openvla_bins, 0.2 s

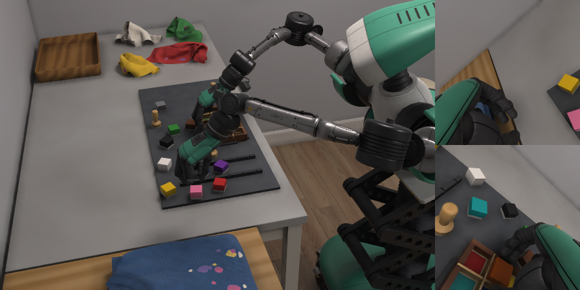R -20 -66 1639, 2 82 57, -98 13 -16, 42, tips 15 18 124, 24 75 126, 6 75 125, -10 41 62, -22 40 55. L -54 78 1271, 5 83 56, 97 -17 17, 15, tips 15 -32 125, 24 -62 126, 6 -62 125, -10 -40 66, -21 -39 59. Base. Camera 1721, -4 -82 -56

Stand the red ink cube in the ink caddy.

128 117 114 128 130 129 112 128 128 128 128 128 128 128 128 128 128 128 129 128 128 128 128 128 128 128 128 128 41 128 128 128 128 128 128 128 128 128 128 128 128 128 128 128 128 128 128
